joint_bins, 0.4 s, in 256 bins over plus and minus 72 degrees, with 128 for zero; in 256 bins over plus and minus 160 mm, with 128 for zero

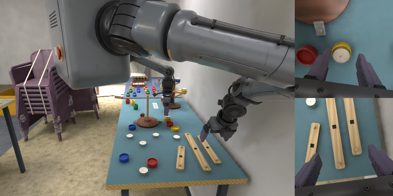R joints 64 66 -91 115 -45 -11 -112, 430 -229 942, 23 39 -89, 87 -50 0, 94. L joints 72 27 -99 61 -66 -6 78, 566 233 858, 1 0 -100, 72 70 1, 53. Torso joints 518. Base. Camera -167 -584 1336, 54 78 -33, 82 -57 1

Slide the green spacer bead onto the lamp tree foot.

128 128 128 128 128 128 128 255 124 164 134 158 145 130 111 143 128 128 128 128
